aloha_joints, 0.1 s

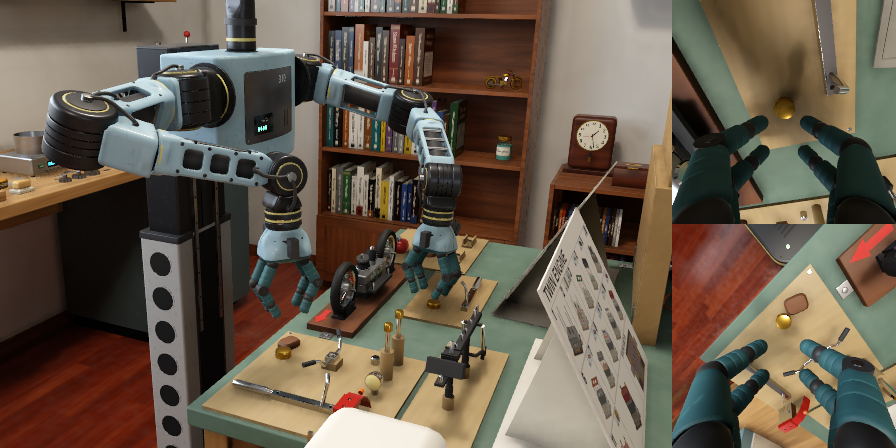R joints 93 90 -114 138 69 -76 3, 318 -330 912, 6 -4 -100, 67 74 1, 33, tips 19 -25 131, 19 24 131, -19 25 131, -19 -24 131. L joints 78 12 -101 75 -95 69 48, 478 -15 854, -2 -9 -100, 97 -26 0, 32, tips 19 24 131, 19 -24 131, -19 -24 131, -19 24 131. Torso joints 739. Base. Camera 803 -1242 1370, -38 88 -29, 91 40 2
[1.353, 0.215, -1.771, 1.303, -1.650, 1.200, 0.846, 0.29, 0.019, 0.024, 0.131, 0.019, -0.024, 0.131, -0.019, -0.024, 0.131, -0.019, 0.024, 0.131, 1.620, 1.576, -1.995, 2.400, 1.205, -1.325, 0.045, 0.29, 0.019, -0.025, 0.131, 0.019, 0.024, 0.131, -0.019, 0.025, 0.131, -0.019, -0.024, 0.131, 0.739, 0.000, 0.000, 0.000]

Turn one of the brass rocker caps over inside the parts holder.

[1.353, 0.216, -1.771, 1.304, -1.650, 1.200, 0.847, 0.29, 0.019, 0.024, 0.131, 0.019, -0.024, 0.131, -0.019, -0.024, 0.131, -0.019, 0.024, 0.131, 1.520, 1.493, -2.064, 2.331, 1.078, -1.215, 0.159, 0.29, 0.019, -0.025, 0.131, 0.019, 0.024, 0.131, -0.019, 0.025, 0.131, -0.019, -0.024, 0.131, 0.739, 0.000, 0.000, 0.000]
